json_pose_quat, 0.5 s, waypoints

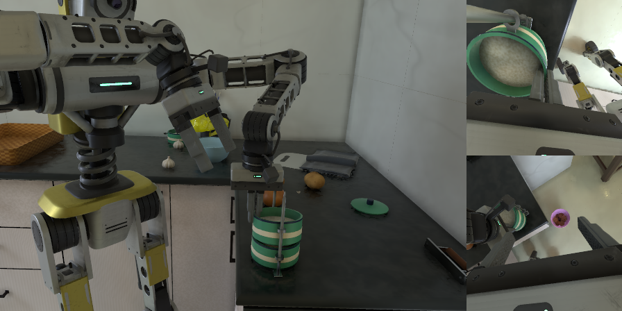R 421 31 294, 44 23 -87, 47 -88 0, 110. L 387 176 108, 0 0 -100, -68 -74 0, 4. Base. Camera 857 -356 478, -68 67 -31, 69 72 3
{"right": {"position": [0.421, 0.031, 0.294], "rotation": [0.061, -0.938, -0.234, -0.249], "gripper": 0.110}, "left": {"position": [0.387, 0.176, 0.108], "rotation": [0.000, -0.932, 0.363, 0.000], "gripper": 0.004}, "base": [0.000, 0.000, 0.000]}

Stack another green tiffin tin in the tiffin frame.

{"right": {"position": [0.421, 0.031, 0.295], "rotation": [0.061, -0.938, -0.234, -0.250]}, "left": {"position": [0.387, 0.176, 0.118], "rotation": [0.004, -0.932, 0.364, -0.005], "gripper": 0.000}}
